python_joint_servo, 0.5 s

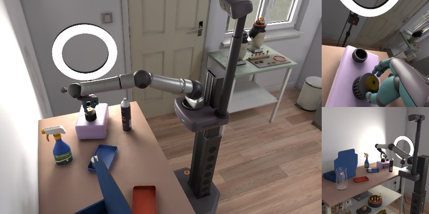R joints 0 67 -22 31 -12 101 117, 665 -164 1177, 0 0 -100, -64 -76 0, 49, tips 15 15 124, 24 79 126, 6 79 125, -10 40 66, -22 39 60. Torso joints 873. Base. Camera 736 1144 2120, -30 -75 -59, -93 36 2
arm.servo_j([-0.003, 1.173, -0.392, 0.546, -0.209, 1.771, 2.048])
arm.gripper.move(0.049)
arm.move_thumb(0.015, 0.015, 0.124)
arm.move_index(0.024, 0.079, 0.126)
arm.move_middle(0.006, 0.079, 0.125)
arm.move_ring(-0.010, 0.040, 0.066)
arm.move_little(-0.022, 0.039, 0.060)
torso.move(0.873)
base.move(0.000, 0.000, 0.000)

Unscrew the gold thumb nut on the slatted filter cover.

arm.servo_j([-0.007, 1.160, -0.391, 0.569, -0.212, 1.744, 2.034])
arm.gripper.move(0.038)
arm.move_thumb(0.015, 0.020, 0.124)
arm.move_index(0.024, 0.072, 0.126)
arm.move_middle(0.006, 0.074, 0.125)
arm.move_little(-0.021, 0.039, 0.060)
